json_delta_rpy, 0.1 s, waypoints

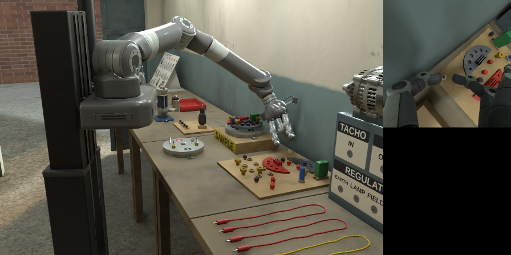R 696 300 866, 43 -39 -81, -44 -88 19, 22, tips 0 -24 158, 30 125 157, 0 21 160, -30 125 157. Base. Camera 256 -1108 1353, 2 96 -29, 100 -3 -1

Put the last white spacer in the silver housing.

{"arm": {"position": {"x": -0.1, "y": -0.2, "z": -18.3}, "rotation": {"roll": 0.3, "pitch": -0.3, "yaw": 0.4}, "thumb": {"thumb_x": 0.0, "thumb_y": 0.1, "thumb_z": 0.0}, "index": {"index_x": 0.0, "index_y": 0.1, "index_z": 0.3}, "middle": {"middle_x": 0.0, "middle_y": 0.1, "middle_z": -0.1}, "ring": {"ring_x": 0.0, "ring_y": 0.0, "ring_z": 0.1}}}
